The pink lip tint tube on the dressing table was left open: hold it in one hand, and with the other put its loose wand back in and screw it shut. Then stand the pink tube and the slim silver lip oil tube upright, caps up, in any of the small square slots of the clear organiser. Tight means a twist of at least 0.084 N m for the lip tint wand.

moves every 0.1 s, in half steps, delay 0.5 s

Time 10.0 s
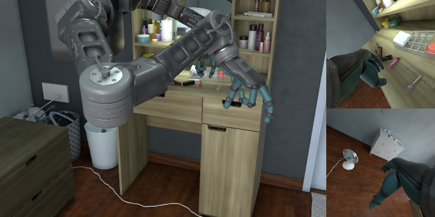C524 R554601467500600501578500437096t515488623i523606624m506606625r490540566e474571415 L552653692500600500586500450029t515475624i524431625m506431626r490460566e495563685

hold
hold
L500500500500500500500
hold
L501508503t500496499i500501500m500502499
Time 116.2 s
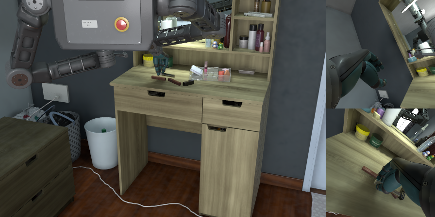C524 R496653718497600501545501589010t515534624i524558625m506559625r490542556e559578642 L437621687499560580527577442032t515477624i524430626m507430625r490460566e358620602

R570472480511476537500
R566476484510482535500
R560480492510494531500
R552486498507504525500
R545492497505506524500e512498470
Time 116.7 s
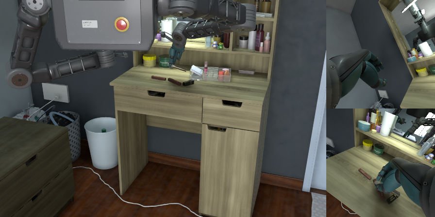C524 R513642712466594504514500599010t515534624i524558625m506559625r490543556e585568618 L438621687500560580527577442032t515477624i524430626m507430625r490460566e358619602

R543490497505506524500e511508466
R546492498505508524500e508522461
R549490501507516525500e505536454
R552492502507522530500e503540450
R556494502507526530500e500542449
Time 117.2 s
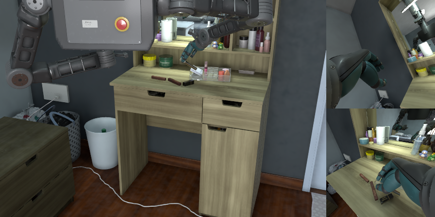C524 R527636710442581508507495600010t515534624i524558625m506559625r490543556e592562607 L437621687499560580527577442032t515477624i524430626m507430625r490460566e358620602

R554494506509530529500
R545496507513534527500
R542498509515538526500
R539502513516546525500
R539504517520554524500
